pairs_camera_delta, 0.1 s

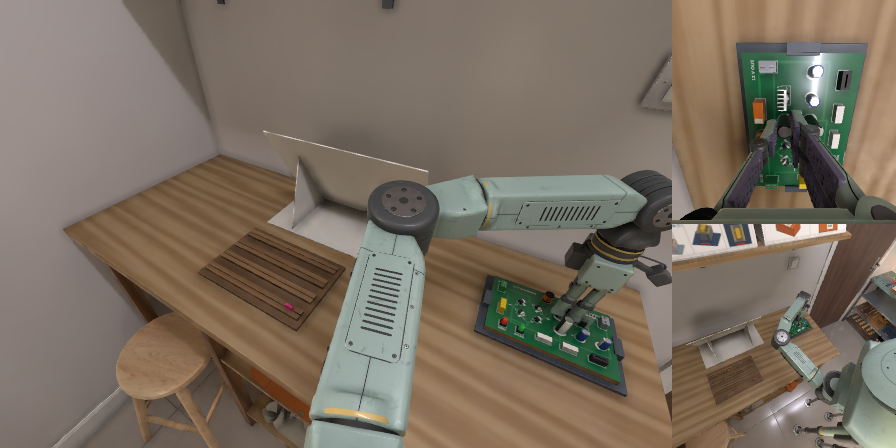R 453 159 574, 1 78 62, -50 54 -68, 16. Base. Camera 541, 0 -78 -62

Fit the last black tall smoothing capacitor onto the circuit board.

position x=+0 y=+1 z=+1 grip=+10 | base forward=+0 left=+0 turn_left=+0.0
